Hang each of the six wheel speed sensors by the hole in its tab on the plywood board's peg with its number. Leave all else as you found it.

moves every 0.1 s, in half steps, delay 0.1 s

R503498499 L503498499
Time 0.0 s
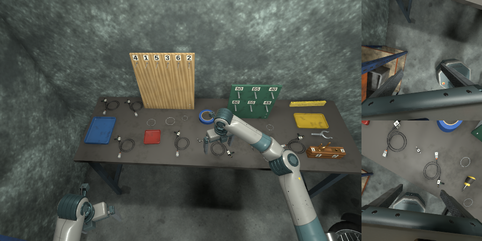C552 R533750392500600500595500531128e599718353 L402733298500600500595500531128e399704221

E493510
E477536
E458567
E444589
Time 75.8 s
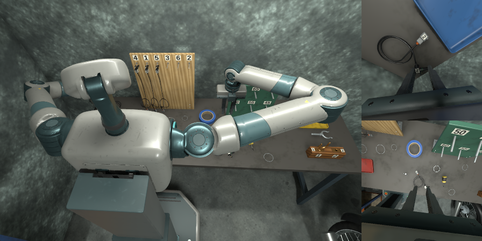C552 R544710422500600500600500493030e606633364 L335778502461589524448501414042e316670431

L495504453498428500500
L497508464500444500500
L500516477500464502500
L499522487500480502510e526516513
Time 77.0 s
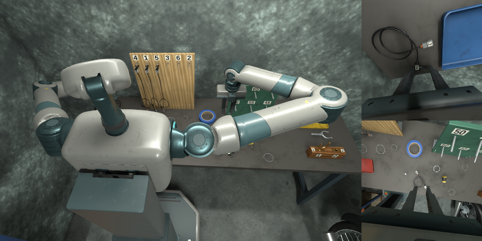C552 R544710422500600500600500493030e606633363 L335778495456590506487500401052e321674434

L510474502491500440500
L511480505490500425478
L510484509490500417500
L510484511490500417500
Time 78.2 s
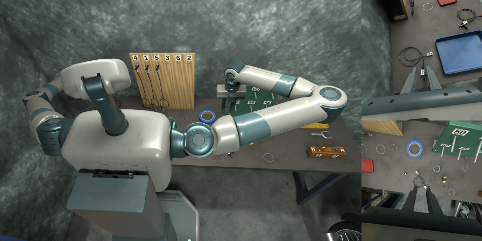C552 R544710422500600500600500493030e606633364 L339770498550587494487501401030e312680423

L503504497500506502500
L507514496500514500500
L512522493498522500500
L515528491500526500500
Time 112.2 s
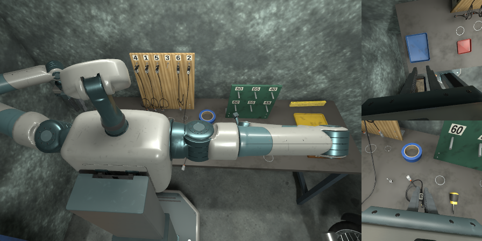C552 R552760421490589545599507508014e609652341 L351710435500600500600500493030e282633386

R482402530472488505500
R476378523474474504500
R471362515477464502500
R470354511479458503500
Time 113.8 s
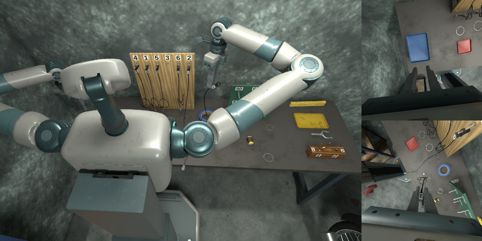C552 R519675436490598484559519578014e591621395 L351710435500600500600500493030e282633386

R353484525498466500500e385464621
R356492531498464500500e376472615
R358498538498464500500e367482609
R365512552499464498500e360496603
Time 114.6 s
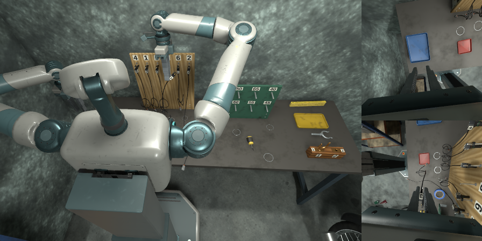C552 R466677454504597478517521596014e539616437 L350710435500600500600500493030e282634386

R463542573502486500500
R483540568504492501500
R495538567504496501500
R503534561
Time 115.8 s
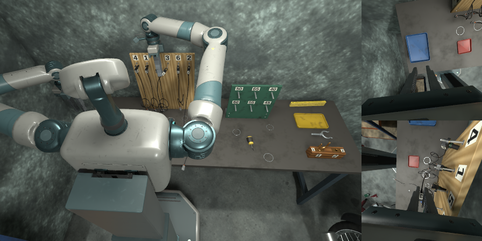C552 R458690476507598479507520598014e525624444 L350710435500600500600500493030e282633386

hold
hold
hold
R502498499
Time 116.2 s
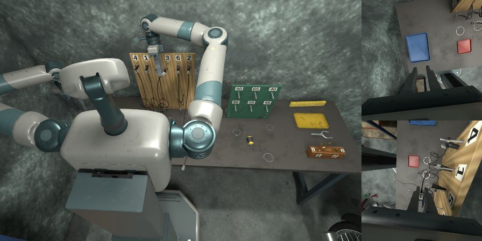C552 R458690476507597479507520598014e525624444 L350710435500600500600500493030e282633386

R503498503
R504500507
R506500510
R506500510
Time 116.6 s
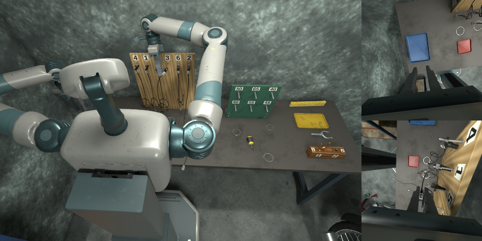C552 R458690477507597479507520598014e525624444 L350710435500600500600500493030e282633386

R504502509
R502502509
R502502509
R502502509502498500500
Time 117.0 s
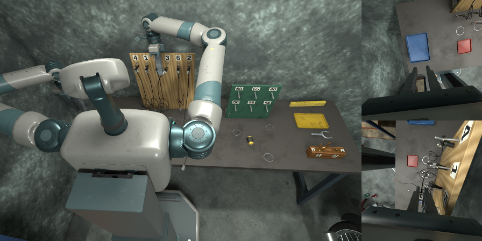C552 R459690480507597479508521598014e524625444 L350710435500600500600500493030e282633386

R504502509506498500500
R504504509513500499500
R504504509515500498500
R503504511519500499500
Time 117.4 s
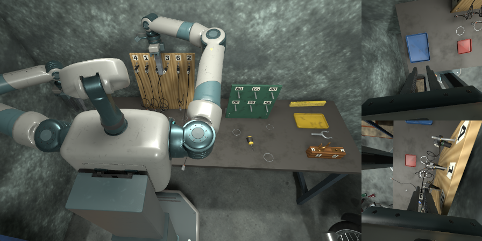C552 R459691482508598484507516598014e524624444 L350710435500600500600500493030e282633386

R504502516521500497500
R505502514521500497500
R503500511519500497500
R502500507515500498500
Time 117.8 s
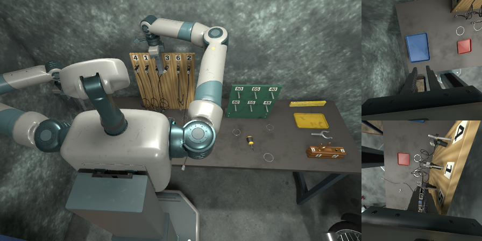C552 R459692485510599494507505600014e526623443 L350710435500600500600500493030e282633386

hold
R502498499
hold
hold
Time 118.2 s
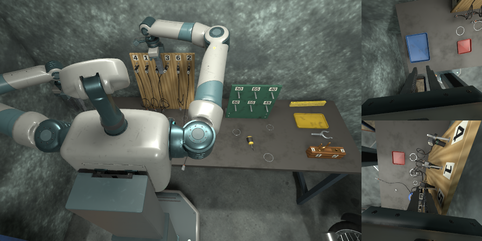C552 R459692486511599501507498600014e527622443 L350710435500600500600500493030e282633386

hold
R503498497
R505498497
hold
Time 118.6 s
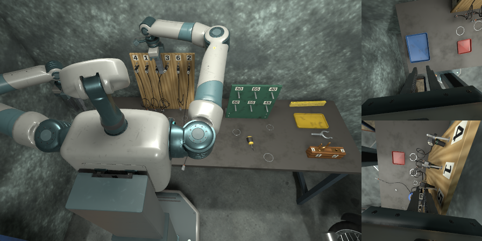C552 R459692486511599501507498600014e527622443 L350710435500600500600500493030e282633386

hold
R503498497
hold
hold
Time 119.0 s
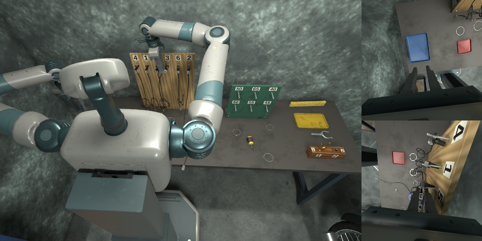C552 R460692486511599501507498600014e527622443 L350710435500600500600500493030e282633386

hold
R503498497500500500510
R503498497500500500508
hold
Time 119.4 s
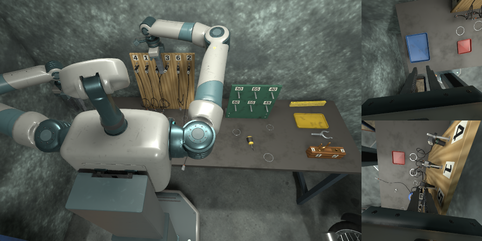C552 R460692486511599501507498600023e527622443 L350710435500600500600500493030e282633386

hold
R501490496
R498470493e493480496
R496456474
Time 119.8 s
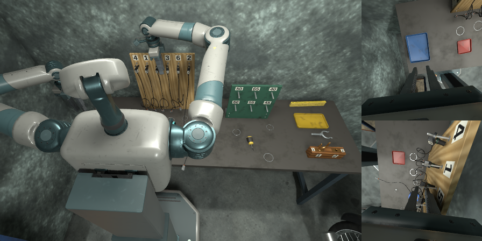C552 R460691486511599501507499600022e527621443 L350710435500600500600500493030e282633386

R494460443
R500474411500502500500
R515486394500504502500
R542494393500508502500e569484472
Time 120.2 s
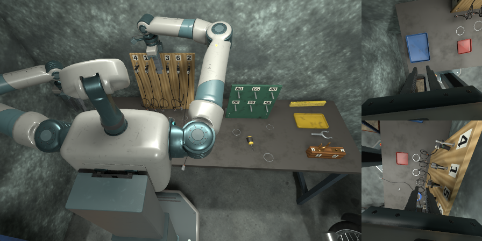C552 R459686478511599501507498600022e529617441 L350710435500600500600500493030e282634386

R577502400499514504500
R606508409499520506540
R625514414499524506540
R631514416497524505540e633516424
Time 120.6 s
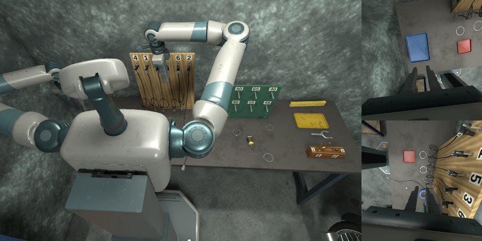C552 R470686460509600502515497599024e546615434 L350710435500600500600500493030e282633386

R630514418497524505540e629518413
R628514417499524506540e628522401
R628514417499524504534e625530391
R630514418499524504500e619534380
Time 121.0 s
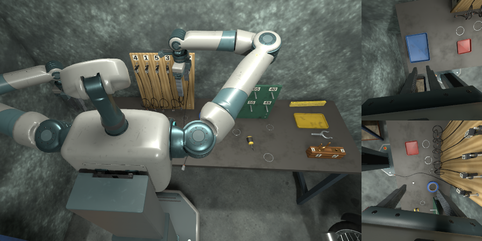C552 R496689444505600500531498595119e576619414 L350710435500600500600500493030e281634386

R632514420499524504500e612536368
R627514423499522504500
R618514427499520504500
R598512438499518504500
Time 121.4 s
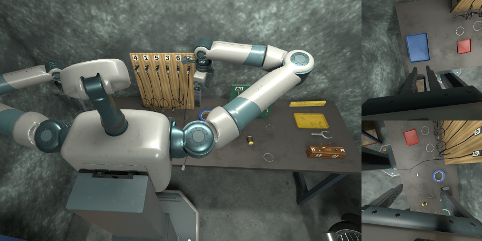C552 R519691431501600500544499590128e596627389 L350710435500600500600500493030e281634386

R574508453500514502500
R547504469500510500500
R522502485
R508500494
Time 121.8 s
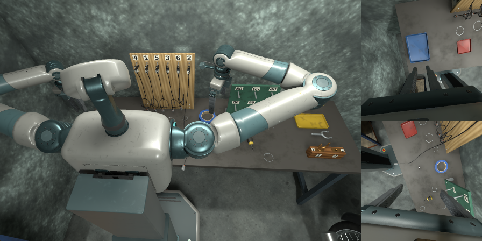C552 R531693423499600500551500586128e602631376 L351710435500600500600500493030e282634386

hold
hold
hold
hold
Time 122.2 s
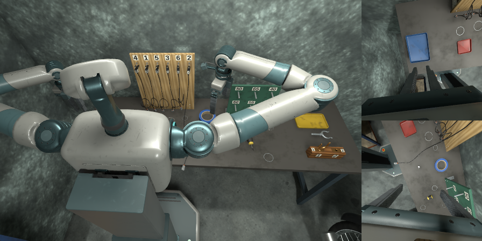C552 R532693423500600500552500586128e602632375 L350710435500600500600500493030e282633386

hold
hold
R498498500
hold
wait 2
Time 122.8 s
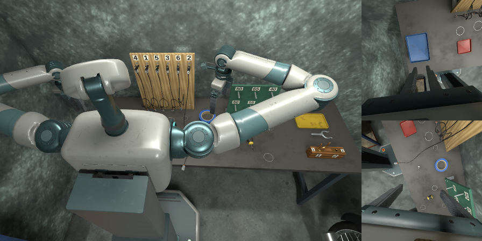C552 R532693423500600500552500586128e602631375 L350710435500600500600500493030e282634386

hold
hold
hold
hold
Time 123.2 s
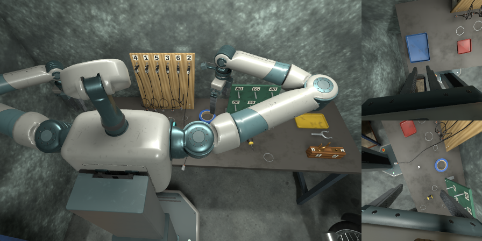C552 R532693423500600500552500586128e602631375 L350710435500600500600500493030e282634386

hold
hold
hold
hold
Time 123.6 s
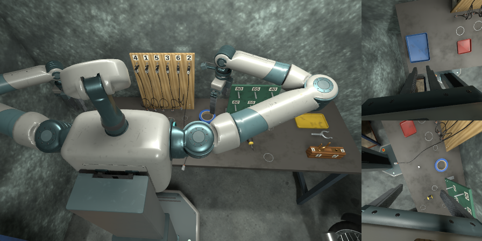C552 R532693423500600500552500586128e602631375 L350710435500600500600500493030e282634386

done
